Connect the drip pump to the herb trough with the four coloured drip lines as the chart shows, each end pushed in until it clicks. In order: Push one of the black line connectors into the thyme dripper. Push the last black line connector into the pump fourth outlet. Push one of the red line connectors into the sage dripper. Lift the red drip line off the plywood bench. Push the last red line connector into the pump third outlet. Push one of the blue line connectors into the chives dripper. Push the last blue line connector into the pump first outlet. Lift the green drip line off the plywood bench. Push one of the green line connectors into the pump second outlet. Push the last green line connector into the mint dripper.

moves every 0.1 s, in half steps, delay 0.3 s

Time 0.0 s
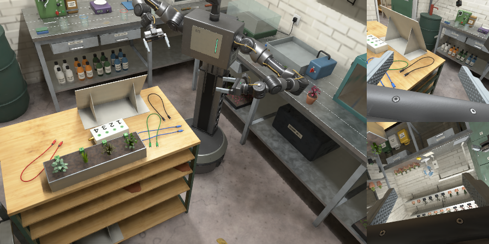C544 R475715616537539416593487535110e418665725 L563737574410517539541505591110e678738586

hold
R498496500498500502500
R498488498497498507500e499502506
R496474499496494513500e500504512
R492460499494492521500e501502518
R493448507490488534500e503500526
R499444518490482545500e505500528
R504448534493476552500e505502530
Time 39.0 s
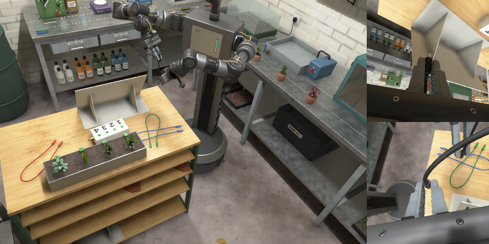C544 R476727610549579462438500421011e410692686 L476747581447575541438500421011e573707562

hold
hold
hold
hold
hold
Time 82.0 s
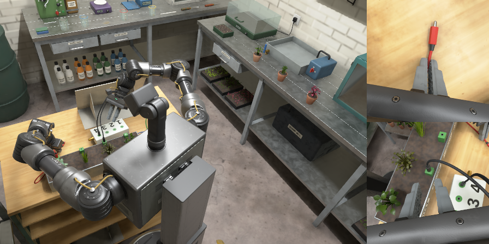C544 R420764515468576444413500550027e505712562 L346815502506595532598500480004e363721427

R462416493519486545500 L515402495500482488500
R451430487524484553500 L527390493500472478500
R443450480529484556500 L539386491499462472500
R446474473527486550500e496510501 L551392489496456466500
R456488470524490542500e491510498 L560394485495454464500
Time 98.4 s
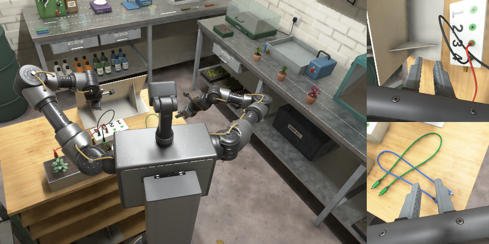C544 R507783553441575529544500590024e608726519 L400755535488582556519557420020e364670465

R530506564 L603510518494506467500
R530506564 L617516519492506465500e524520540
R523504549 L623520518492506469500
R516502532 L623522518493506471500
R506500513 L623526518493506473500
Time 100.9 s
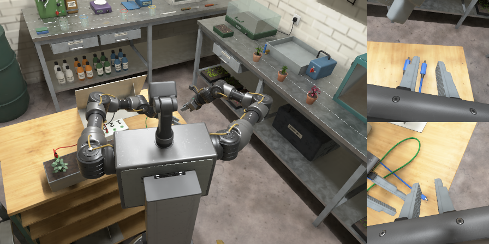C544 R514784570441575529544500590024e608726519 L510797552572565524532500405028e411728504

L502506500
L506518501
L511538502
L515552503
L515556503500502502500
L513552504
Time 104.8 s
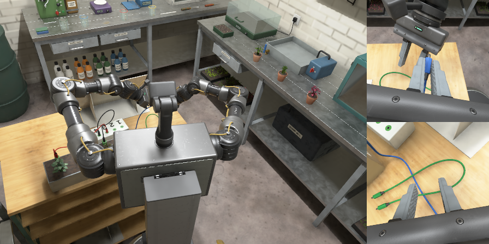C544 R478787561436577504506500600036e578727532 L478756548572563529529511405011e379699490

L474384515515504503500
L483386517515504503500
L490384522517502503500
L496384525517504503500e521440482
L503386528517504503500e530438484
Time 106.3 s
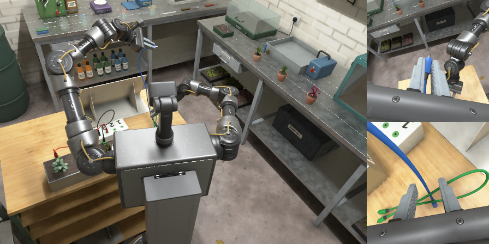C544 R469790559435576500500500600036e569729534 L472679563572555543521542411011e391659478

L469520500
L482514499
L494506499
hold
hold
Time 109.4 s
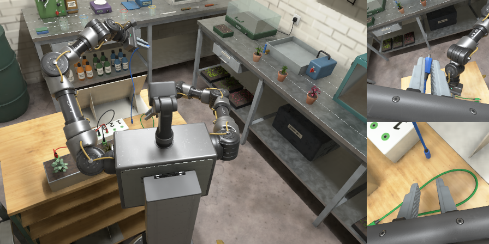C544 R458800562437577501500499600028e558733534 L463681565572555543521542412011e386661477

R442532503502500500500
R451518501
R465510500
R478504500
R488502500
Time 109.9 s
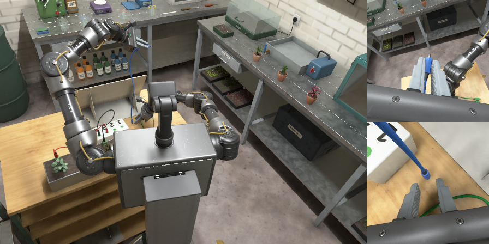C544 R442811563437578502500497600028e538738531 L463681565572555543521542412011e386661477

hold
hold
hold
R500500500500500500472
hold
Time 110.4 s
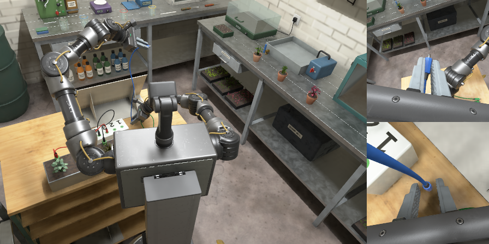C544 R438812563437578502500497600028e532739529 L463681565572555543521542412011e386661477

hold
hold
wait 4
R500492500 L497502496494498499500
R500484500 L495504493487496496500
R500466498 L489506486476490492500
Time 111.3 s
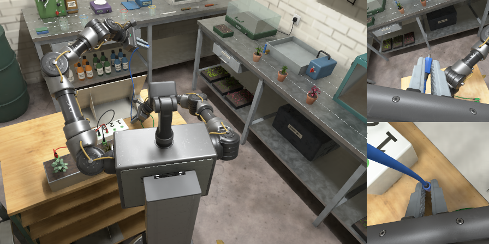C544 R438812563437578502500497600011e531739529 L463681565572555543521542412011e386661477

R499448494500502500500 L482510479464486490500
R494426487500504500500 L472516469451482489500
R487416476498506500500 L464522460445478488500
R476418460498510500500e510458508 L455526453441474488500
R467428443496512503500e503468506 L447530447439474491500
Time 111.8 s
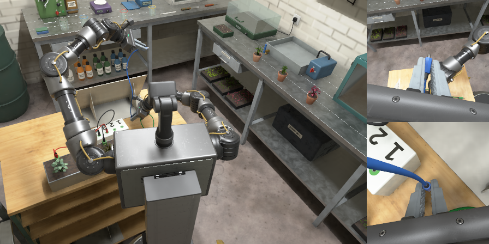C544 R437804563437578503501497600011e533736531 L460683561572559537530522407011e385662476

R461452432496514503500 L440536440440474493500
R461478430496514503500 L435540433440472493500
R467510441498512502500 L432546429440472497500
R474530456498510502500 L428550428441472499500
R487538476 L425554426443472500500
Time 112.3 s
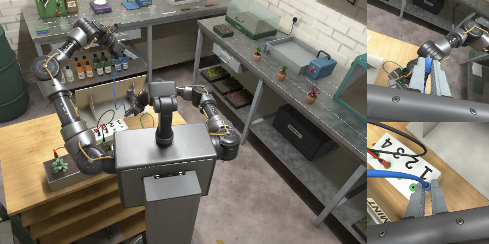C544 R431787551437577508511499599011e535728532 L448690548571567521550473418011e379664473

R496536491 L425556424443470502500
R500526498500502500500 L425560422444470506500
R500516500 L425560424447472508500
L425564426447472508500e466506459
L425566426447470510500e469498453
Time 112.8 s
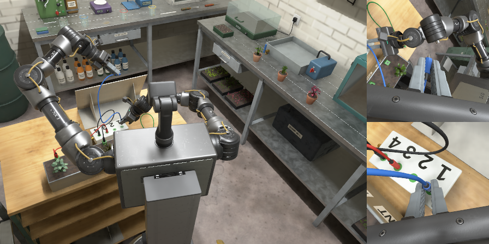C544 R426794543437577511517500599011e532734531 L430703530569572505567440456011e365670465

L428568428450470513500e474496456
L430570429450470515500e479498461
L435574433450470515500e483502473
L435580435450470517500e486504478
R500500500 L438582438451468519500e490506488
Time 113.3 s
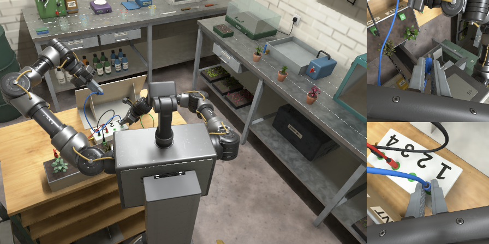C544 R426796543437577511518500598011e532736530 L413718514565576490576435500011e356672455

L440586442451468523500e491514498
L446590447452468525500e492524510
L452594452454468525500e495526517
L458600459456468526500e500524522
L465602466460472526500
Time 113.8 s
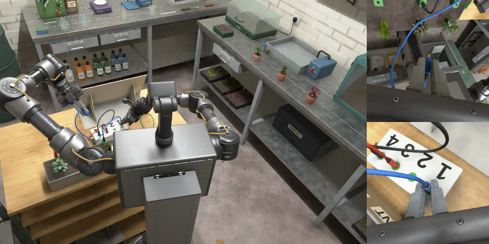C544 R426796543437577511518500598011e532736530 L397738497558577474577457546011e352674450

L475596472469478520500
L482582481480486514500
L490558490491492508500
L495538497
L500518498
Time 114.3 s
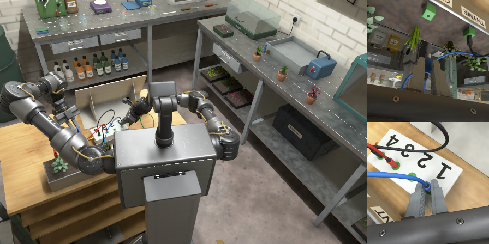C544 R426796543437577511518500598011e531736530 L386765487551576459566496575011e351683455

hold
hold
hold
hold
hold
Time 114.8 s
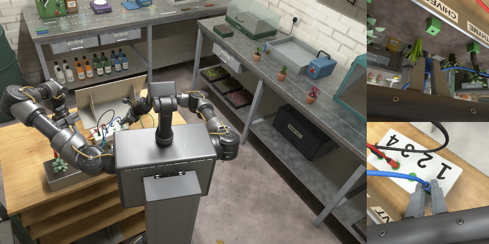C544 R426796543437577511518500598011e531736530 L385772486550576459564499577011e350688457

R500502500
R500504500
R502508500
R502510500
R502512500
R500510500
R500508500
R502508500
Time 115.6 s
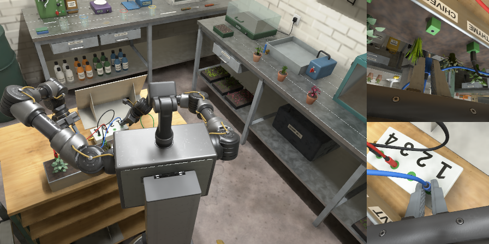C544 R426797543437577511518500598011e532737530 L385772486550576459564499577011e350688457

L500500500498500500500
hold
hold
R500510500
R500514500
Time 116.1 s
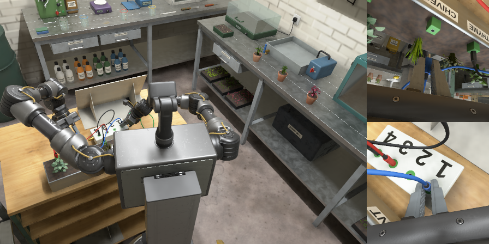C544 R426799543436576512518500598011e532738530 L385772486550576459564500577011e350688457

R498518500
R498520500
R498522500
R500526500
hold
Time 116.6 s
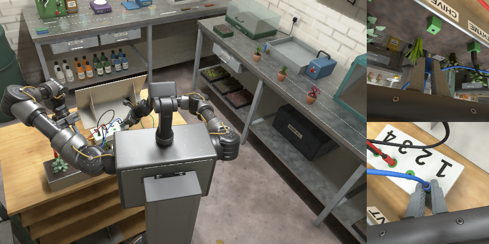C544 R426799543436576512518500598011e532739530 L386771486550576458564500577011e350688457

R500518500
hold
hold
R500512500e496494501
R500506500
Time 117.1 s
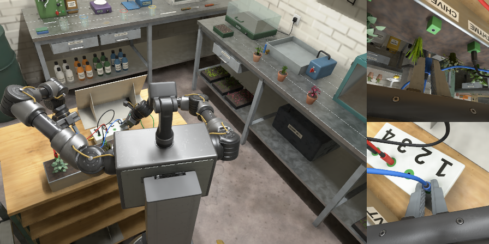C544 R426800543436576512518500598011e532740529 L386771485550576458564500577011e350688457

R500502500
R500498500
hold
hold
R502496500 L502500502
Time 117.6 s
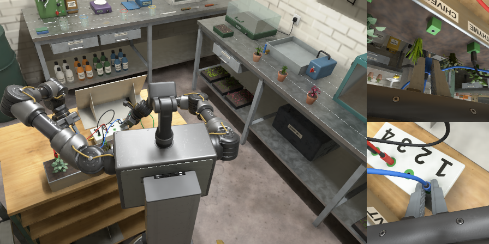C544 R426800543437576512518500598011e532738530 L385772486550576458564500577011e350688457

hold
R502498500
hold
R500500500500500502512
hold
R500500500500500500500 L500500498
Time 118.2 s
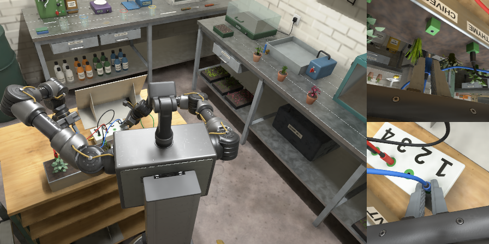C544 R426800543437577511518500598011e531738530 L385772486550576458564500577011e350688457

hold
hold
hold
R504498499 L500502500
R510492498 L500508500
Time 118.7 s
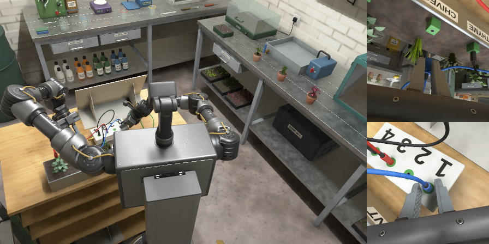C544 R426800543437577511518500598023e532738530 L386772486550576458564500577011e350688457

R522478496 L500520500
R535460493 L500532500
R543442492 L502538500
R545432492 L502538500502500502500
R537436493 L500532500
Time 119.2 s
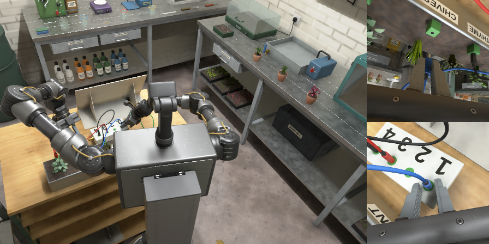C544 R427799543437577511518500598023e534737530 L385773486550576458564500577011e350689458

R524452496 L500522500
R511472496 L500512500
hold
hold
L500500500
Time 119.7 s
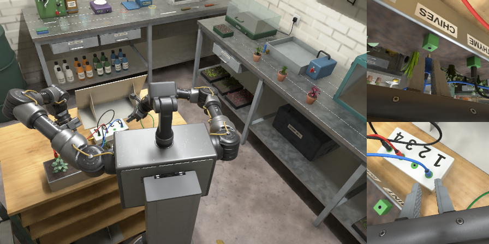C544 R438784541436576512518500598023e543730534 L386782486549576459564500577011e349695459

hold
hold
L500502500
L500506500
L502510498498500498500
L502512498
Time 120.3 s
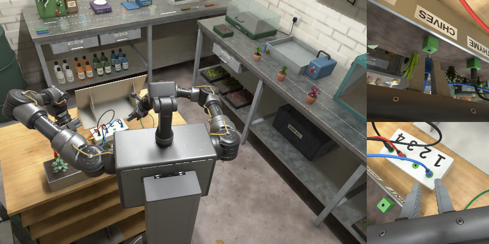C544 R438783541437577511518500598023e544729534 L385783486549576459564500577011e349695459

L500512498
L500510500
hold
hold
hold
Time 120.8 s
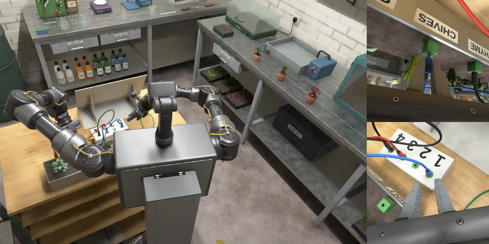C544 R438783541437577511518500598023e543729534 L385785486550575458564500577011e349696460

L502510500
L502514500e493518497
L502516500e496524501
R500500502 L502520498e493524497
L502522498
L502518498
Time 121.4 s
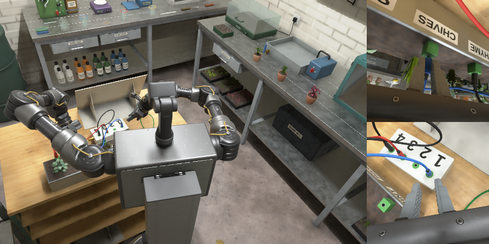C544 R438783540437577511518500598023e543729534 L385786486550576458564500576011e349698461

hold
hold
hold
L500512500
L500506500
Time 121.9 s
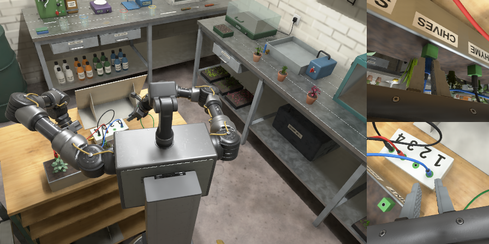C544 R438783540437576511518500598023e544729534 L385787486551575457564500577011e349700461

L500500500
L500498500
L500496500
hold
hold
R507500503 L500498500
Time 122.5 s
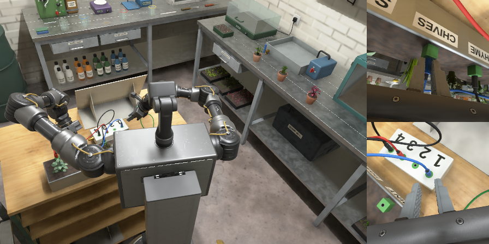C544 R438783541437577511518500598023e544729534 L385787486550576458564500577011e349700460

R514502512 L500500500500500500513
R531504525e533494504
R548504538
R567506555 L497494505
R579506567 L490488510
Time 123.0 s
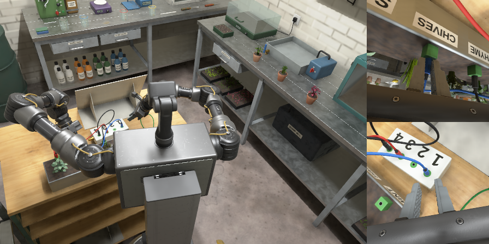C544 R440783542437577511518500598023e545729534 L385787486550576458564500577014e348700460

R588510571 L479470518
R591510573 L472452525
R588510571 L473430529502502500500
R586508572e556490494 L479414532506504501504e536426518
R579508565 L504410534513506506500e528420499
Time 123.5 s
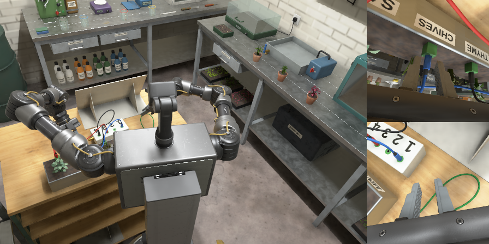C544 R458785557437577511518500598023e560728535 L382783488550576458564500577024e350698461

R567504553 L534418532520510509500
R547504536 L567434534526514511500
R529502523 L586450539531516513500
R512502510 L599470543529516513500
L606482546526516511500
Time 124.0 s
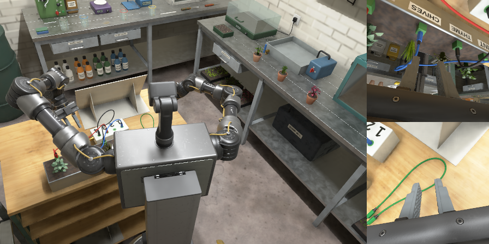C544 R477787573436576511518500598023e573727533 L383763497545582464568494573028e355682462

R500500502 L610492545522514510500e535482536
L612496546522514510500
L612502544522512510500
L612510544520512511500
L612516544520512511500
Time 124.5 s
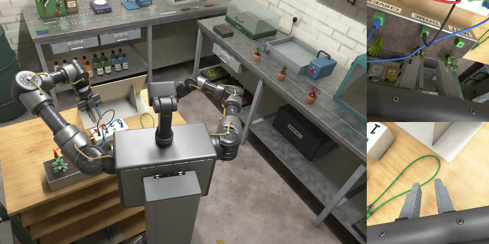C544 R480787575437577511518500598023e575727533 L406757507532592478578488561028e360677464

L610522545518514511500e587492565
L608528543519514513500
L608534543519514513500
L605542542519514513500
L599550541519514515500
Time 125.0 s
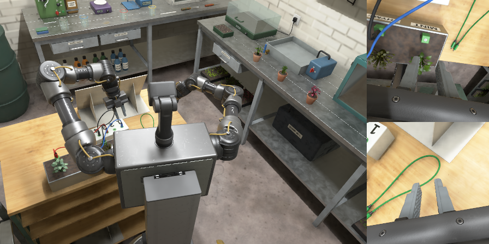C544 R479787575437577511518500598023e574727533 L436760519519598492586487548028e377674480

L592562538519514517500
L584572535519516517500e618530543
L573582531519516517500
L562590527517514517500
L544592518515512514500
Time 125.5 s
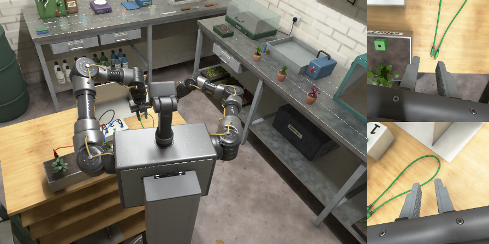C544 R480787575437577511518500598023e574727533 L459770529508600505593491537028e405677495

L529584513510508510500
L514562508507504505500
L507542503
L500518500
L500506498
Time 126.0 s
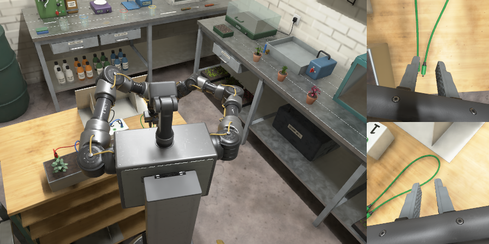C544 R480787575437577511518500598023e574727533 L474793535496598517597500525028e429690503

hold
hold
L498510500
L498522500498498500500
L498540500
L498556500498496500500
